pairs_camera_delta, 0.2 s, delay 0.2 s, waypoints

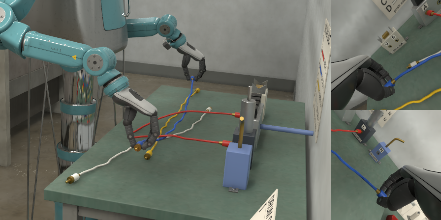R -61 81 1293, -5 99 16, 98 8 -16, 13, tips 15 31 124, 22 59 125, 4 59 125. L 105 -125 2013, -3 91 41, -100 -2 -2, 13, tips 15 -32 124, 22 -59 125, 4 -60 125. Base. Camera 567, 6 -96 -29

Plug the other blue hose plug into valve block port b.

R: position x=-50 y=-16 z=+29 rotation rx=-0.9 ry=-1.3 rz=+6.8 grip=-13 thumb thumb_x=+0 thumb_y=+11 thumb_z=-3 index index_x=-1 index_y=-7 index_z=-2 middle middle_x=+0 middle_y=-3 middle_z=-1 | L: position x=-42 y=-15 z=+28 rotation rx=+2.7 ry=+3.6 rz=+7.6 grip=-12 thumb thumb_x=+1 thumb_y=-14 thumb_z=-4 index index_x=-1 index_y=+8 index_z=-3 middle middle_x=+0 middle_y=+4 middle_z=-1 | base forward=+1 left=+0 turn_left=+0.0
